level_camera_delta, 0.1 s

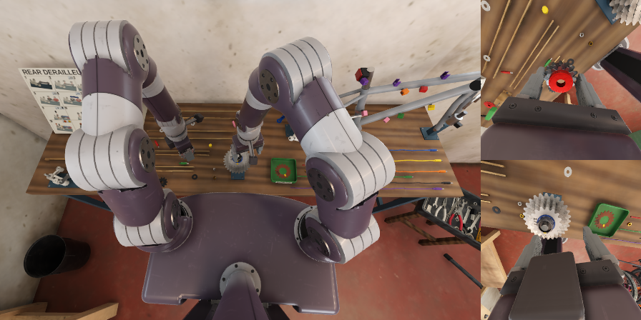R 25 713 346, 0 100 0, 94 0 34, 84. L -205 718 363, 0 100 0, 50 0 -87, 61. Base. Camera 1669, 0 91 41, 100 0 0

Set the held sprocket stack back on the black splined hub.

R554495493500500500503 L531499498500500500490 B500500500
